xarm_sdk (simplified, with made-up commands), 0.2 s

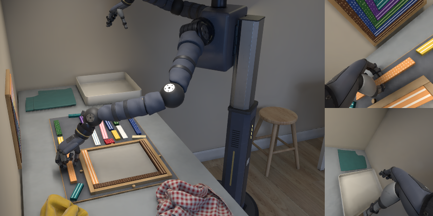R 622 5 430, 0 0 -100, 100 0 0, 96, tips 15 -12 123, 21 106 124, 4 106 125, -13 107 122, -28 104 102. L 366 722 28, 0 0 -100, -65 -76 0, 21, tips 15 -29 124, 24 -65 125, 6 -65 125, -10 -40 64, -22 -39 58. Base. Camera -517 1609 804, 43 -81 -40, -88 -47 1
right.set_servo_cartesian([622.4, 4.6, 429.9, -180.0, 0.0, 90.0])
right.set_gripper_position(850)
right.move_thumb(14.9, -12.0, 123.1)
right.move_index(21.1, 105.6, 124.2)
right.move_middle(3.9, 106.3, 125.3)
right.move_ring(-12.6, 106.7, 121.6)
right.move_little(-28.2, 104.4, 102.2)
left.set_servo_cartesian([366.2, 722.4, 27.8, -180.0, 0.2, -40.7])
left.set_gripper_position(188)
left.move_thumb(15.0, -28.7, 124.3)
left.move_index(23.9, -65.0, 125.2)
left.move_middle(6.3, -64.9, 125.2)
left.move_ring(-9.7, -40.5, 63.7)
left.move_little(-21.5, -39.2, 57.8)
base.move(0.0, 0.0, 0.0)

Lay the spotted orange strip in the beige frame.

right.set_servo_cartesian([622.2, 4.3, 430.1, -180.0, 0.0, 90.0])
left.set_servo_cartesian([365.2, 717.6, 41.5, -180.5, 0.0, -38.2])
left.set_gripper_position(55)
left.move_thumb(15.1, -31.3, 123.8)
left.move_index(23.7, -63.6, 125.5)
left.move_middle(6.2, -64.0, 125.4)
left.move_ring(-9.7, -40.5, 63.3)
left.move_little(-21.4, -39.9, 57.0)
